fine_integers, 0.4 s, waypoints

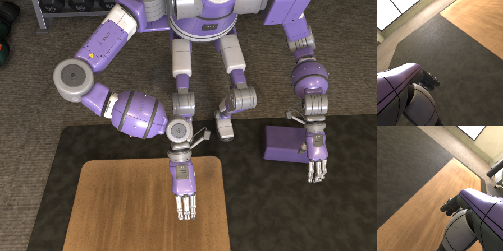R 571 -130 385, 0 0 -100, 100 0 0, 96, tips 15 -12 123, 21 106 124, 4 106 125, -13 107 122. L 447 291 294, 0 0 -100, -100 0 0, 96, tips 15 12 123, 21 -106 124, 4 -106 125, -13 -107 122. Camera 1025 -157 1233, -65 5 -76, 10 99 -2
57122,-13007,38463,-22217,-22209,-4,9600,1492,-1200,12307,2112,10562,12425,393,10631,12533,-1256,10666,12164,44665,29140,29379,-22208,22211,-1,9600,1501,1195,12310,2112,-10563,12425,394,-10616,12531,-1257,-10692,12153

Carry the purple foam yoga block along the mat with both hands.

57122,-13007,38463,-22217,-22209,-4,9600,1492,-1200,12307,2112,10562,12425,393,10631,12533,-1256,10666,12164,44665,29140,29379,-22208,22211,-1,8289,6282,-2999,11728,2313,-12295,11513,394,-12177,12231,-1307,-11542,11853
